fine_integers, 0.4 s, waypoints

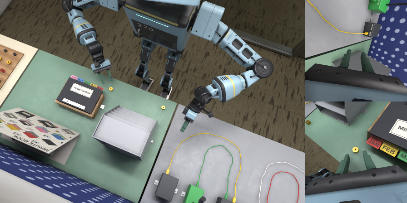R 386 -182 55, 49 52 -70, 73 -68 1, 40. L 495 347 165, 73 -8 -68, 68 -8 73, 30. Base. Camera 793 277 1324, -30 -11 -95, -41 91 2
38587,-18218,5458,-24272,-10672,-10183,4010,49533,34673,16481,18187,16213,7090,3049,0,0,0

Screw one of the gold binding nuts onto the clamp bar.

41079,-15192,1716,-24340,-10576,-10210,4010,49542,34650,16503,18187,16213,7089,3049,4,4,1
